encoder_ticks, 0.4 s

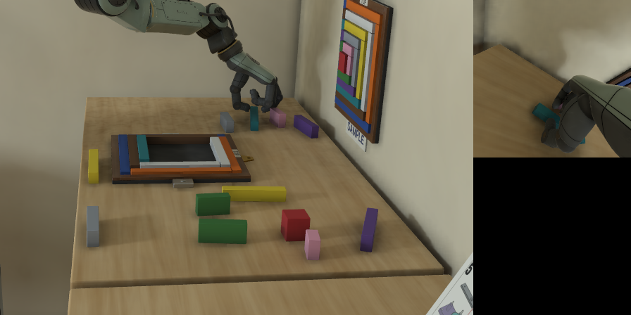R joints -87 39 41 -32 -59 61, 202 704 10, 0 0 -100, 79 61 0, 14, tips 22 33 129, 23 79 131, 8 53 89, -13 48 80. Torso joints 718. Base. Camera 1295 -821 542, -57 75 -33, 79 61 5
1062,2493,2517,1682,1380,2739,14,22,33,129,23,79,131,8,53,89,-13,48,80,718,0,0,2048

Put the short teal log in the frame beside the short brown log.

1062,2494,2513,1681,1383,2742,7,22,38,129,24,74,131,7,53,90,-13,48,79,718,0,0,2048
